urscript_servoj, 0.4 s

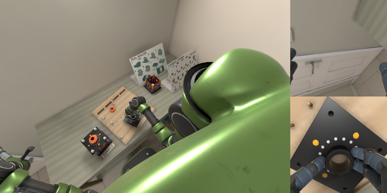R joints 4 -11 105 36 -82 109, 419 -185 40, -2 -3 -100, -42 -91 3, 38, tips 0 -27 146, 12 27 147, -12 27 147. L joints 25 0 130 0 -109 0, 524 427 301, 80 37 -47, -43 -20 -88, 126, tips 0 75 145, 12 -74 147, -12 -74 147. Torso joints 689. Base. Head -40 57. Camera 86 -44 901, 42 -34 -84, -64 -77 0
servoj([0.0726, -0.1840, 1.8381, 0.6265, -1.4235, 1.9091]) # right
rq_move(179) # right
set_thumb([0.000, -0.027, 0.146]) # right
set_index([0.012, 0.027, 0.147]) # right
set_middle([-0.012, 0.027, 0.147]) # right
servoj([0.4397, 0.0040, 2.2721, 0.0051, -1.8950, -0.0080]) # left
rq_move(0) # left
set_thumb([0.000, 0.075, 0.145]) # left
set_index([0.012, -0.074, 0.147]) # left
set_middle([-0.012, -0.074, 0.147]) # left
set_torso([0.689])
set_base([0.000, 0.000, 0.0000])
set_head([-0.6896, 0.9996])

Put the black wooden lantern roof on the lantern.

servoj([0.2251, -0.0997, 1.9311, 0.6391, -1.6150, 1.9486]) # right
rq_move(213) # right
set_thumb([0.000, -0.013, 0.141]) # right
set_index([0.012, 0.017, 0.144]) # right
set_middle([-0.012, 0.015, 0.144]) # right
set_base([0.000, 0.000, 0.0001])
set_head([-0.6870, 0.9973])
